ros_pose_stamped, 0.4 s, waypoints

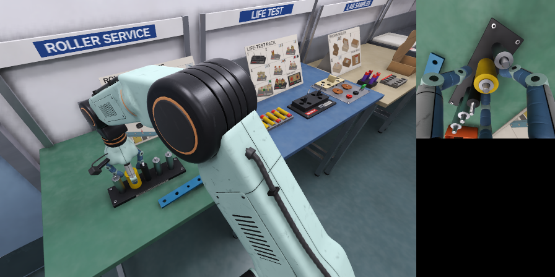R 513 159 82, -1 0 -100, 100 0 -1, 51, tips 0 -34 147, 29 17 146, -29 17 146. Base. Camera 45 164 605, 61 -41 -68, -56 -83 0
pose: {position: {x: 0.5130, y: 0.1593, z: 0.0818}, orientation: {x: -0.708, y: -0.706, z: 0.004, w: 0.003}}
gripper: {position: 0.0513}
thumb: {thumb_x: 0.0000, thumb_y: -0.0336, thumb_z: 0.1465}
index: {index_x: 0.0291, index_y: 0.0170, index_z: 0.1463}
middle: {middle_x: -0.0292, middle_y: 0.0168, middle_z: 0.1463}
base: {forward: 0.0000, left: 0.0000, turn_left: 0.000}

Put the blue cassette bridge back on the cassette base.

pose: {position: {x: 0.5024, y: 0.1413, z: 0.1383}, orientation: {x: -0.708, y: -0.706, z: 0.016, w: -0.010}}
gripper: {position: 0.0743}
thumb: {thumb_x: 0.0000, thumb_y: -0.0448, thumb_z: 0.1465}
index: {index_x: 0.0391, index_y: 0.0228, index_z: 0.1463}
middle: {middle_x: -0.0392, middle_y: 0.0228, middle_z: 0.1463}
